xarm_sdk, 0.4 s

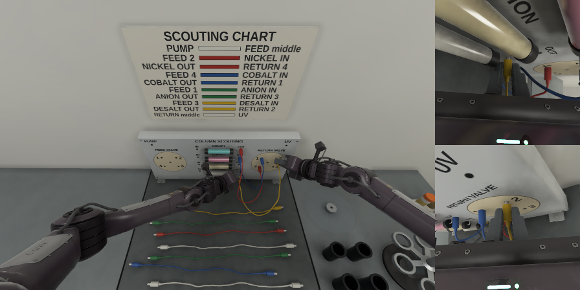R 583 -247 172, 66 42 -62, 0 -83 -56, 12. L 585 -84 76, 63 -59 -50, 0 -64 76, 12. Base. Head 0 48. Camera 130 -2 779, 67 0 -74, 0 -100 0
right.set_servo_cartesian([582.8, -246.6, 172.2, -137.6, -33.2, -26.7])
right.set_gripper_position(95)
left.set_servo_cartesian([585.4, -84.0, 76.5, 123.0, -24.2, 32.0])
left.set_gripper_position(95)
base.move(0.0, 0.0, 0.0)
head.move(0.0, 48.0)

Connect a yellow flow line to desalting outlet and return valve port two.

right.set_servo_cartesian([601.5, -248.2, 176.1, -136.9, -34.2, -27.8])
right.set_gripper_position(3)
left.set_servo_cartesian([603.6, -81.2, 78.8, 122.6, -24.6, 33.2])
left.set_gripper_position(2)
base.move(-0.3, 0.0, 0.0)
head.move(0.2, 48.0)
